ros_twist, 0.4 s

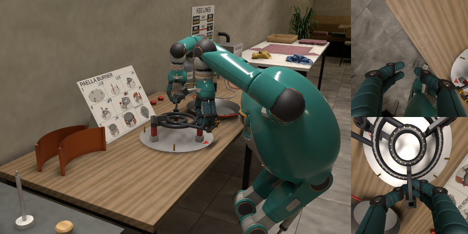R 447 -161 155, 1 0 -100, 100 -2 1, 1, tips 0 -9 145, 12 10 147, -12 10 146. L 380 355 238, -2 4 -100, 36 -93 -4, 20, tips 0 19 146, 12 -18 147, -12 -19 146. Base. Camera 516 1416 650, -4 -94 -34, -100 4 1

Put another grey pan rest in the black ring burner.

right_twist: {linear: {x: 0.000, y: 0.002, z: -0.009}, angular: {x: -0.01, y: -0.13, z: -0.02}}
right_gripper: {position: 0.000}
right_thumb: {thumb_x: 0.000, thumb_y: 0.000, thumb_z: 0.000}
right_index: {index_x: 0.000, index_y: 0.000, index_z: 0.000}
right_middle: {middle_x: 0.000, middle_y: 0.000, middle_z: 0.000}
left_twist: {linear: {x: 0.000, y: 0.000, z: 0.000}, angular: {x: 0.00, y: 0.00, z: 0.00}}
left_gripper: {position: 0.020}
left_thumb: {thumb_x: 0.000, thumb_y: 0.000, thumb_z: 0.000}
left_index: {index_x: 0.000, index_y: 0.000, index_z: 0.000}
left_middle: {middle_x: 0.000, middle_y: 0.000, middle_z: 0.000}
cmd_vel: {linear: {x: 0.000, y: 0.000}, angular: {z: 0.000}}
